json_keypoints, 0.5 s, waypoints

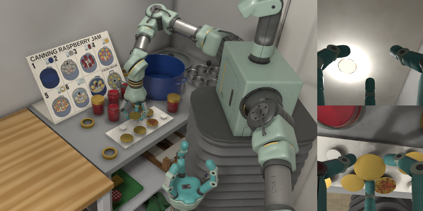R 406 -223 52, 0 0 -100, -94 -33 0, 50, tips 0 -34 147, 28 16 146, -29 17 146. L 301 390 394, 0 0 100, 12 -99 0, 72, tips 0 44 146, 38 -22 147, -38 -22 147. Base. Camera 441 919 926, -9 -81 -58, -100 8 6
{"right": {"points": [406.4, -223.2, 172.4, 439.1, -211.7, 52.2, 372.7, -235.1, 52.5], "thumb": [0.0, -33.5, 146.6], "index": [28.4, 16.3, 146.5], "middle": [-28.9, 16.7, 146.1]}, "left": {"points": [301.1, 390.8, 273.6, 306.7, 344.9, 393.5, 295.3, 436.0, 393.7], "thumb": [0.0, 43.8, 146.3], "index": [37.8, -21.9, 146.7], "middle": [-38.3, -22.2, 146.6]}, "base": [0.0, 0.0, 0.000]}

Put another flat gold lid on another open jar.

{"right": {"points": [477.1, -248.1, 278.0, 497.5, -221.7, 157.9, 456.2, -275.3, 158.2], "thumb": [0.0, -32.2, 146.4], "index": [26.9, 15.3, 146.0], "middle": [-27.6, 16.0, 145.6]}, "left": {"points": [300.8, 390.8, 273.7, 306.4, 344.8, 393.6, 294.9, 436.3, 393.8], "thumb": [0.0, 43.8, 147.1], "index": [37.3, -22.4, 146.7], "middle": [-38.3, -22.4, 146.6]}, "base": [0.0, 0.2, 0.000]}
